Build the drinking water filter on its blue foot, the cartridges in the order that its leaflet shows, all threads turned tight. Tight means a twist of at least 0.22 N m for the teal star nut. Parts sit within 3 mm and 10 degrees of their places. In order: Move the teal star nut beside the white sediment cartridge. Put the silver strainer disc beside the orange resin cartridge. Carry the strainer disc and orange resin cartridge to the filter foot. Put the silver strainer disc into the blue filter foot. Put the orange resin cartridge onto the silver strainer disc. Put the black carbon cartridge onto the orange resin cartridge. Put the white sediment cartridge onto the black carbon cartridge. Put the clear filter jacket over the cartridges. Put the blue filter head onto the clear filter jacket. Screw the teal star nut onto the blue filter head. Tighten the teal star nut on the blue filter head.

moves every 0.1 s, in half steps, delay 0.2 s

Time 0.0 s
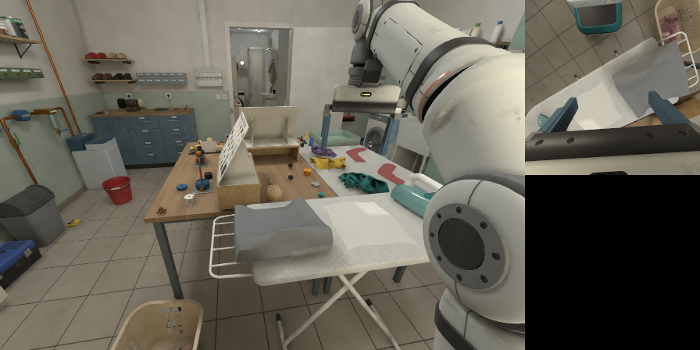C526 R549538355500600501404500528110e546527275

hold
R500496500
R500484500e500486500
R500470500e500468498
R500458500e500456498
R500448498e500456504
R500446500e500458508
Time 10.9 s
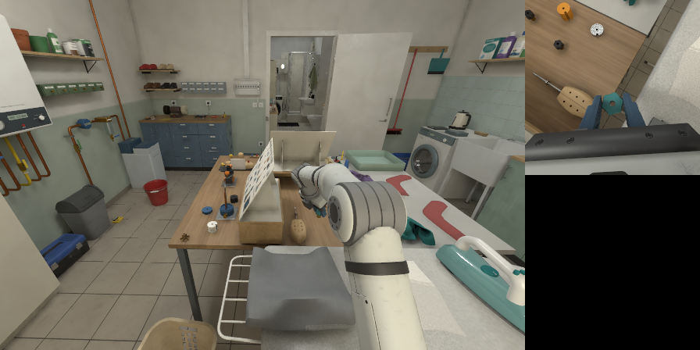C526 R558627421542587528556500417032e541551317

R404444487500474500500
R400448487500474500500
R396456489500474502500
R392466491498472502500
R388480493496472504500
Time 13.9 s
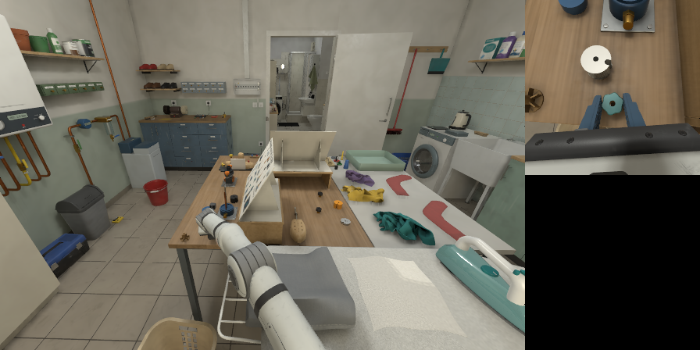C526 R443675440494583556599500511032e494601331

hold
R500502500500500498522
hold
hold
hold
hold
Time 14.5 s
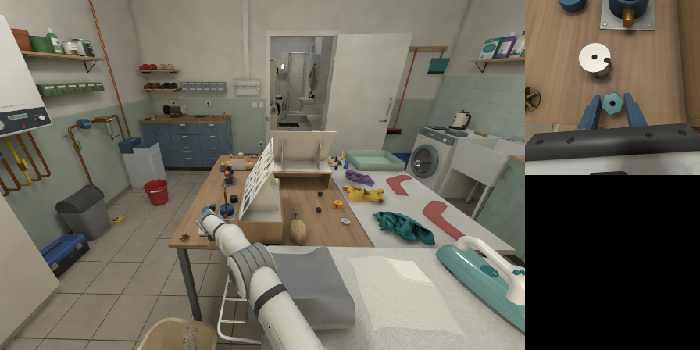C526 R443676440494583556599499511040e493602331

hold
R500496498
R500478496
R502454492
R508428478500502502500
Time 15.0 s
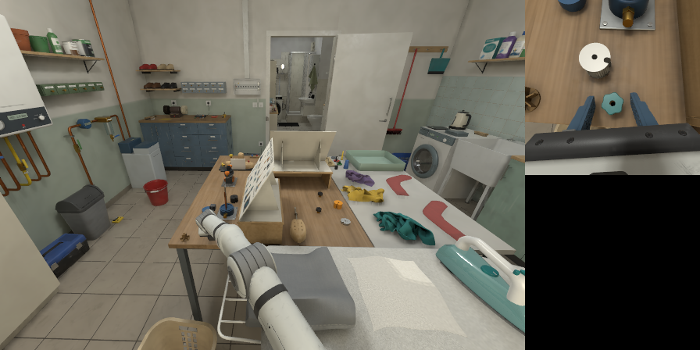C526 R443675440494583556599499511054e493601331

R514414464500504500500
R521408450500506500500
R529412442500508500500
R541416437500512500500
R551422437498514500500
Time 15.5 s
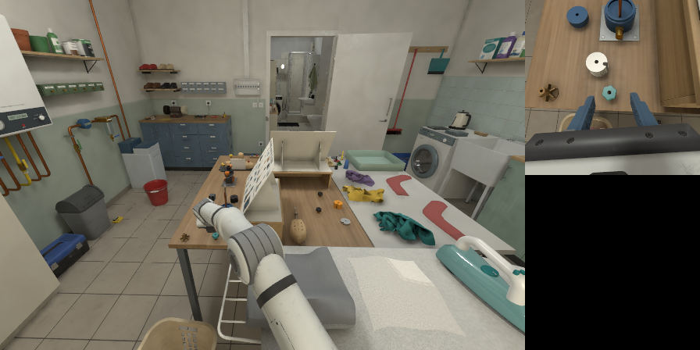C526 R447656432496583556600500508054e496582325

R559428439498516500500
R569432443498516498500
R575436445500518498500
R581440451500520500500
R587444455498522500500
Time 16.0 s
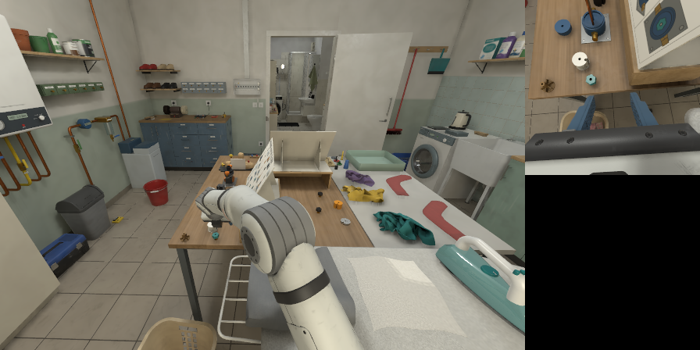C526 R462636416503583556600500495054e505556311

R592446459498522498515
R596450461500524498500
R598452463500524500500
R602456465500524500500
R602458465500524498500
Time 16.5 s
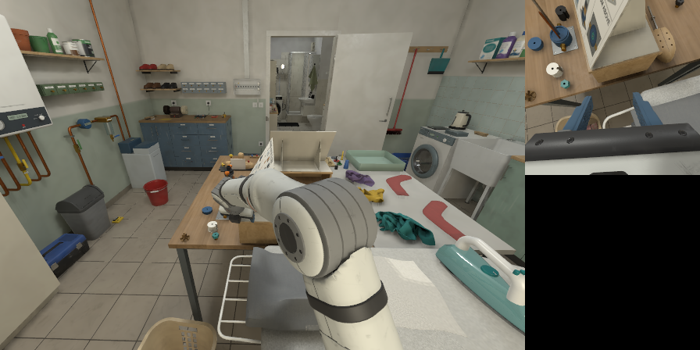C526 R485622405513582555597500476066e517541298

R602462465500524498500
R602462467500524498500
R604464467500524498500
R604466467500524498500
R604468467500524500500
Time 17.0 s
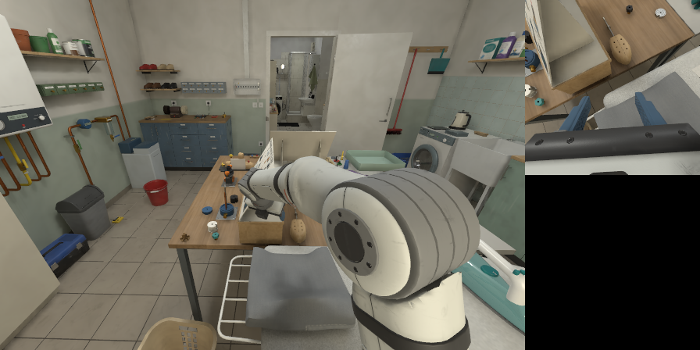C526 R512612396525582551590500456069e529532286

R604468465500526500500
R604470465502526498500
R604470465502524498500
R602474465500524498500
R596474467500522498500
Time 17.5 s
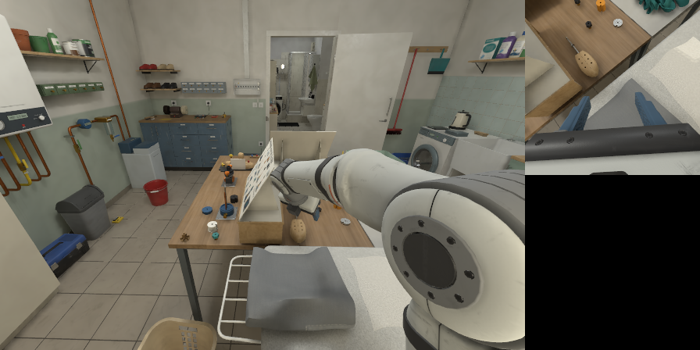C526 R539604387536581546578501438069e538527275

R576480473500518498500
R554486481500514498500
R528494492
hold
hold
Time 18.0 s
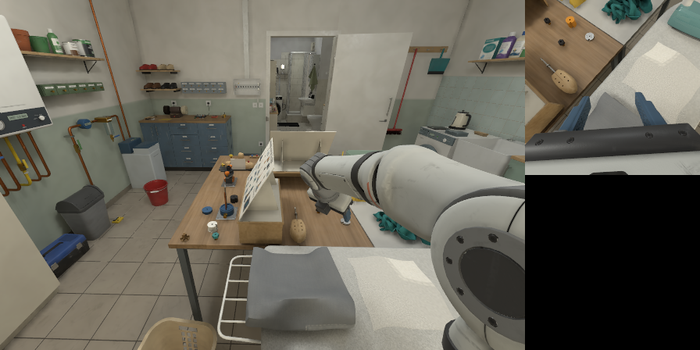C526 R559598380543581539567500426069e543525268

hold
B498500496
B491500483
R500498498 B481501462
R502496494 B473501441
B467501426
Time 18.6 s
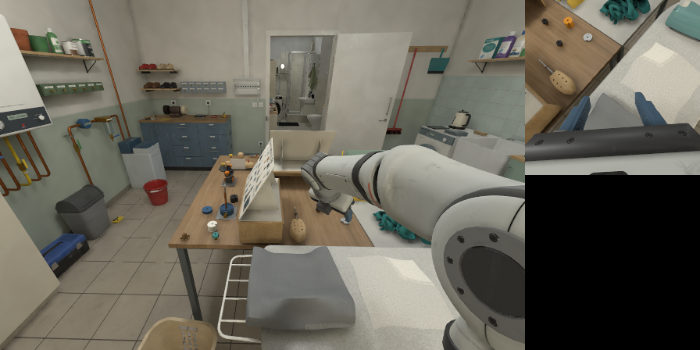C526 R559599380544581539567500426069e543525268

R504500500 B465501417
B468501414
B476499422
B484500437
R498502502 B492502459
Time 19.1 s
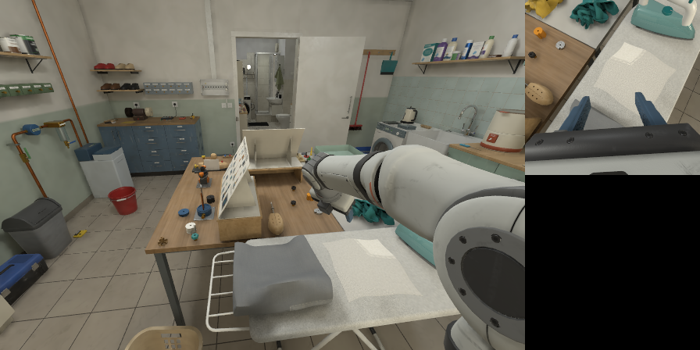C526 R560598380544581539567500426069e544525267

B499501470
R502502504 B500502469
B500502462
B500501452
B500501439
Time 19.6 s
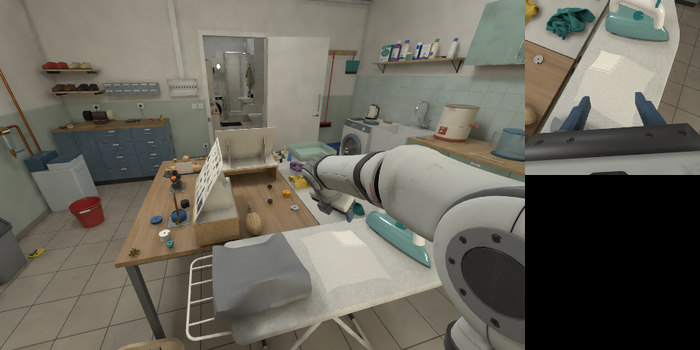C526 R560599380543581539567500426069e543525268

R504502500 B499501425
B500500414
B500499404
R504500501500502500500 B499499393
B499498386
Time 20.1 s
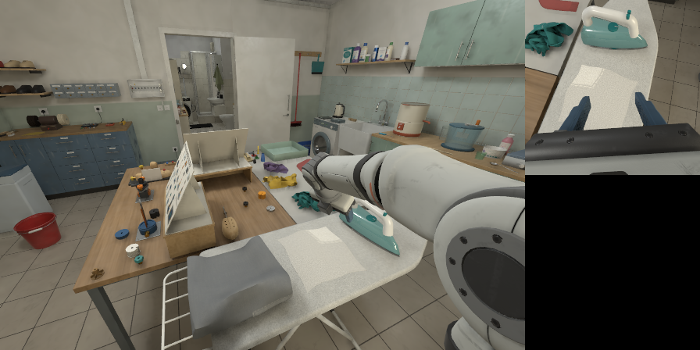C526 R560598380544581539567500426069e543525268

B500497384
B500496383
R500500498 B500495380
B500494381
B500493386
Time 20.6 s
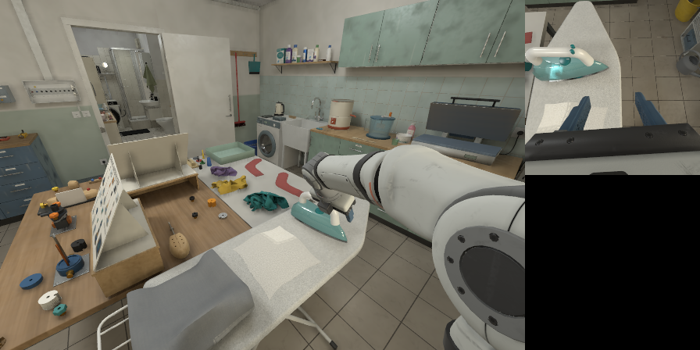C526 R560598380544581539566500425069e543525268

B499492392
B500490402
R504502501 B499490415
B497490425
B497487440
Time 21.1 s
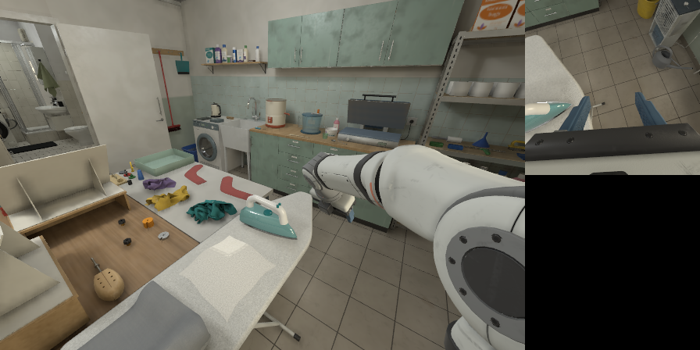C526 R560598380544581539566500425069e543525268

R504502502 B496486455
R494500501 B495486466
B497485477
R502500502500498500500 B502484486
R498500500 B510484492
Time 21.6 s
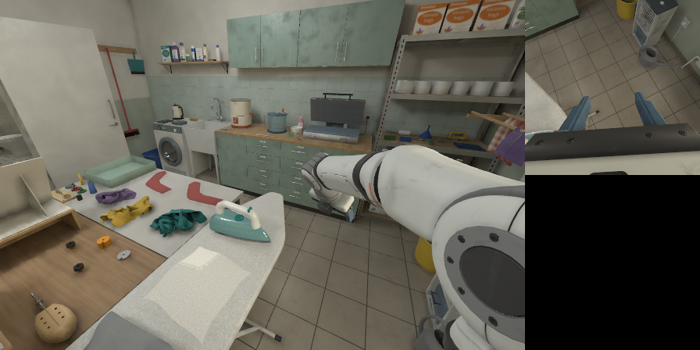C526 R560598380544581539566500425069e544525269

B519485501
B526486511
B532487516
B538487517
B543488518
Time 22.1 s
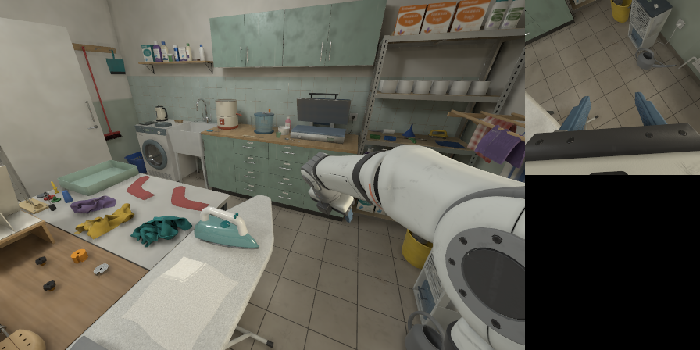C526 R559598380544581539567500426069e543525268

B546488519
B549489519
B551490520
B551491520
B550491520
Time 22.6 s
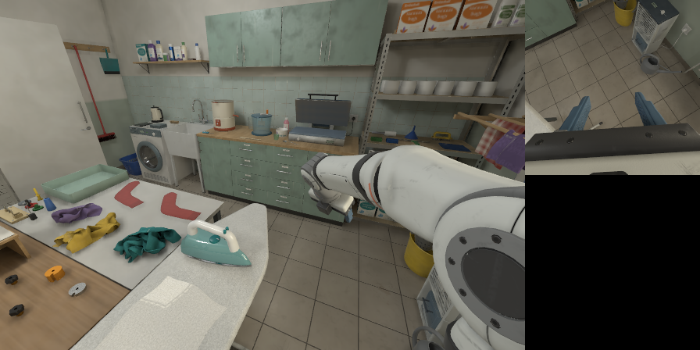C526 R559598380544581540567500426069e543525268

B547492521
B543493521
B539493521
B533494521
B526494521
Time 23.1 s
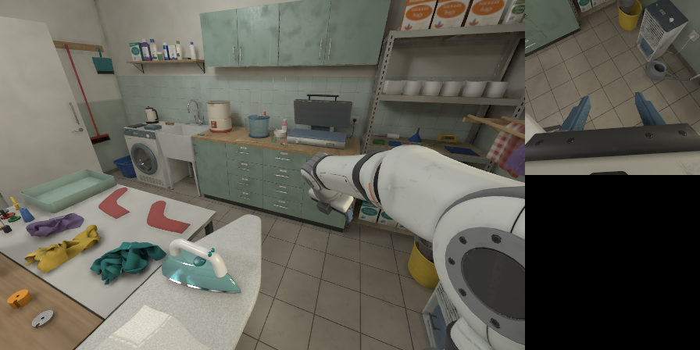C526 R559598380544581539567500426069e543525268

R498498498 B519494521
B511494522
hold
hold
hold
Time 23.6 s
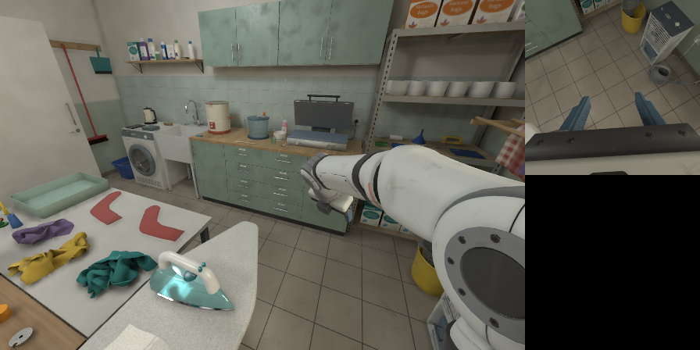C526 R559599380543581539567500426069e543525268

R502502502
hold
hold
hold
hold
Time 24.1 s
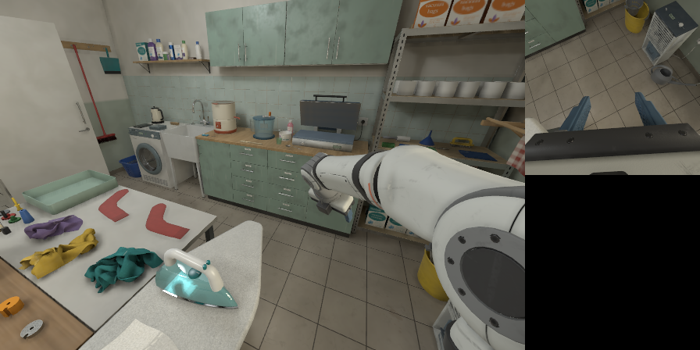C526 R559599380544581539567500426069e543525268

B500500500
B505500500
B514500500
B522500500
B523500500
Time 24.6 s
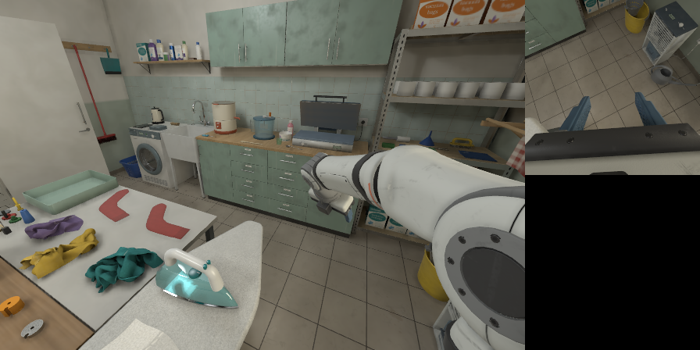C526 R559598380544581540567500426069e543525269

B516500501
B507500502
B503500507
B502500515
B502500525
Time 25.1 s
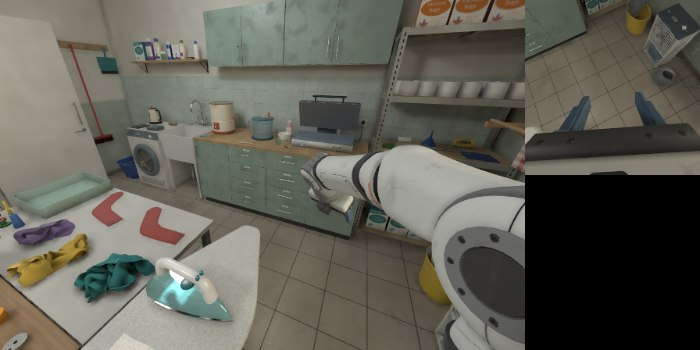C526 R559598380544581539567500426069e543525268

R498500500 B502500535
B503501546
B504501556
R498500500 B505502566
B506502576
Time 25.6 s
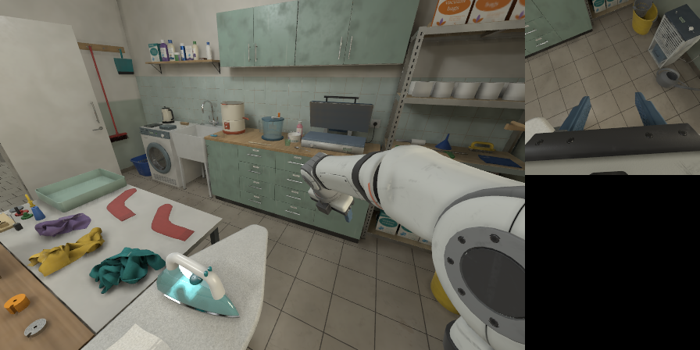C526 R559598380544581539567500426069e543525268

B507503586
R498500500 B507504595
B508505602
B509506605
R498502501500498500500 B508506609
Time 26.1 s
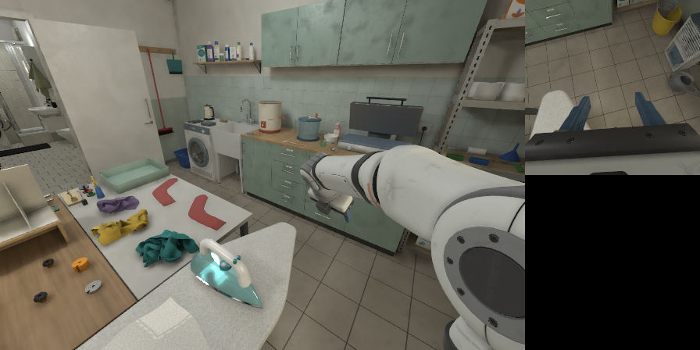C526 R559598380544581539567500426069e543525268

B508507612
B510511611
R494504507 B510511606
B506507605
B509512604
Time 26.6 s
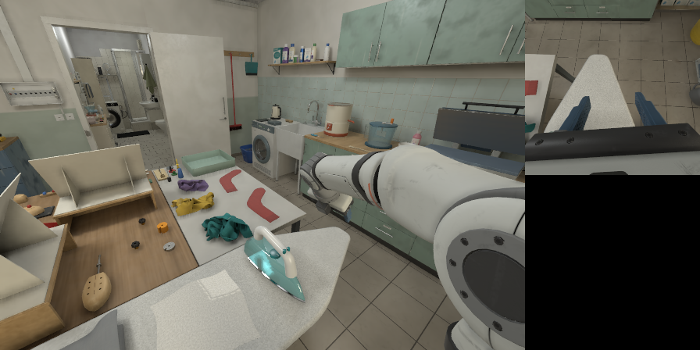C526 R558598380543581540568500426069e543525268

B510516596
B507511591
B508513594
B512519580
B508514572
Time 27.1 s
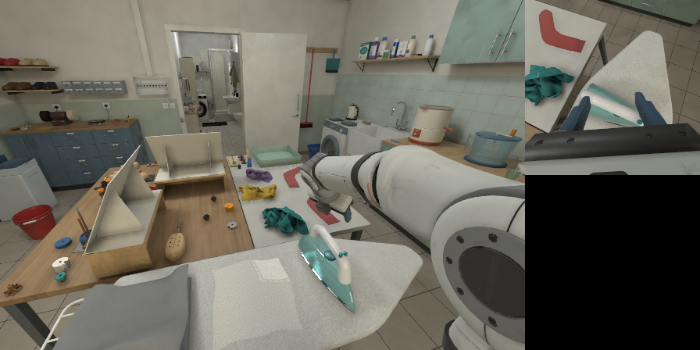C526 R558599380543581539568500426069e543525268

R513496493 B505512570
B505517567
B503517566
B501516567
B504520557
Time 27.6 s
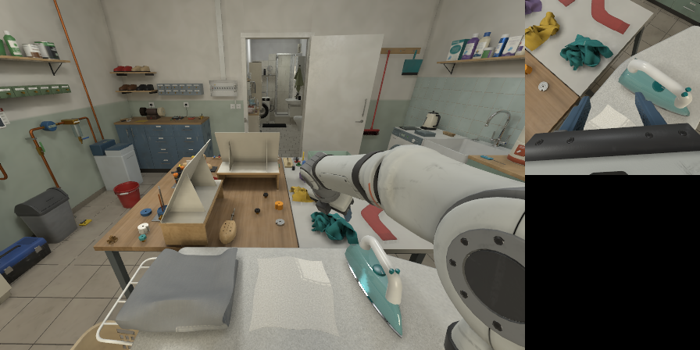C526 R559598380543581540568500426069e543525268

R495506510 B504521541
R501506506498502500500 B501518532
B500519529
R498502502 B499521523
R499504504 B498521522
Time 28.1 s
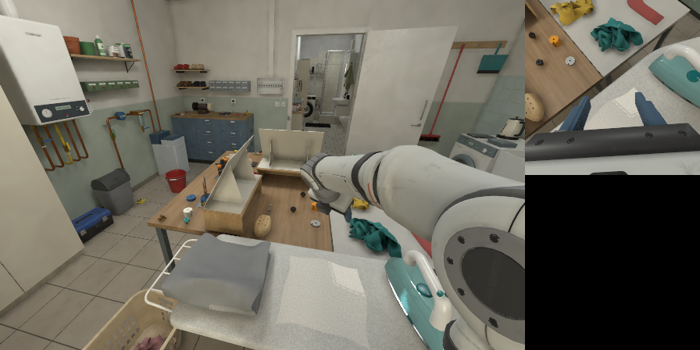C526 R559598381543581539567500426069e542525269

hold
hold
hold
R502500498
hold
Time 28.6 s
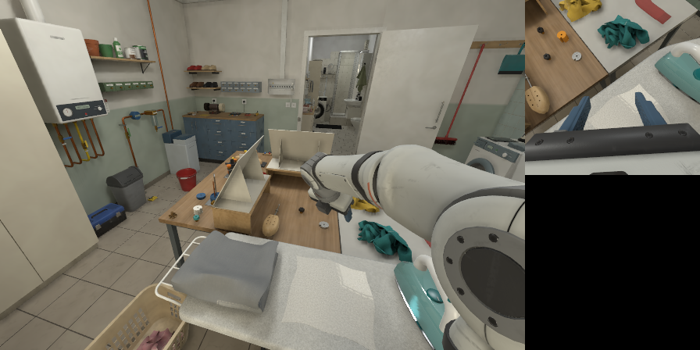C526 R559598380544581539567500426069e543525268

hold
hold
B500500500
B501500507
B503500523
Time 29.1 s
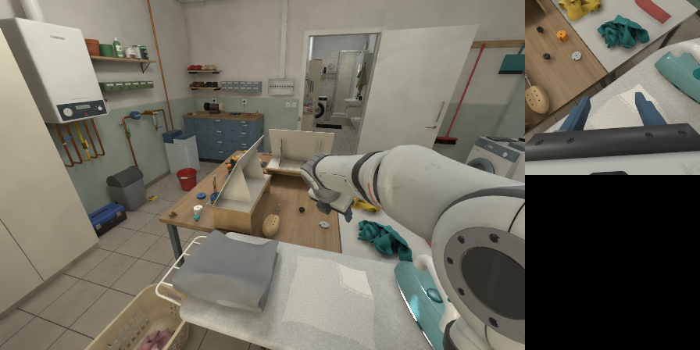C526 R559598380544581539567500426069e543525268

R498500500 B505500541
B506501554
B506501554
B504502541
B505502525
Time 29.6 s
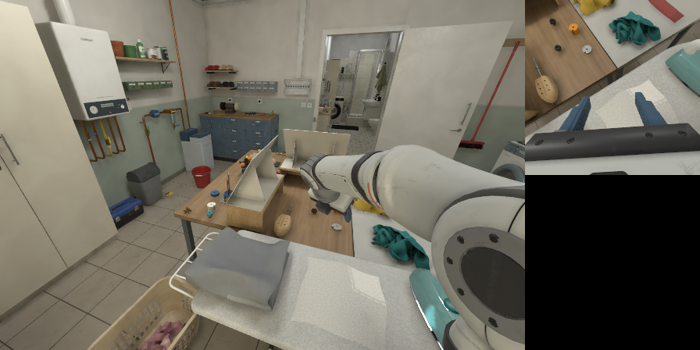C526 R559598380544581539567500426069e543525268

B512503513
R502500502 B523503507
R502502504 B533502500
B538501494
B538500493
